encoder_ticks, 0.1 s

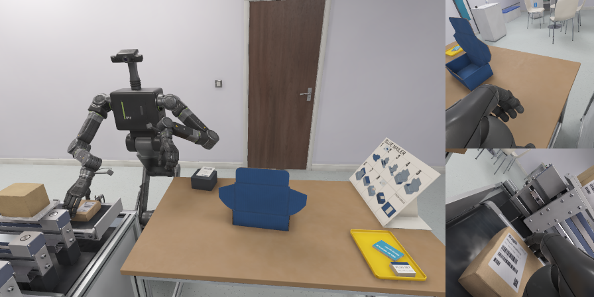R joints 47 13 -56 76 3 -70 44, 603 -84 55, 17 -20 -97, 98 8 15, 96, tips 16 -12 122, 21 113 119, 4 108 125, -13 107 121, -28 104 103. L joints 16 47 -22 140 16 -103 99, 397 264 189, 34 -28 -90, -64 -77 0, 50, tips 15 -15 124, 21 -79 125, 4 -79 125, -13 -80 122, -28 -82 110. Torso joints 349. Base. Camera 1497 675 727, -92 -9 -37, -8 100 -3
2578,2199,1411,2917,2087,1251,2554,96,16,-12,122,21,113,119,4,108,125,-13,107,121,-28,104,103,2231,2585,1803,3645,2234,879,3173,50,15,-15,124,21,-79,125,4,-79,125,-13,-80,122,-28,-82,110,349,0,0,2048

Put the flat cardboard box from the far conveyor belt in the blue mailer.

2583,2201,1408,2922,2091,1244,2555,92,15,2,124,21,105,122,4,98,126,-12,104,122,-28,104,103,2230,2585,1803,3644,2233,880,3173,50,15,-15,124,21,-80,125,4,-80,125,-13,-80,122,-28,-82,109,350,0,0,2048
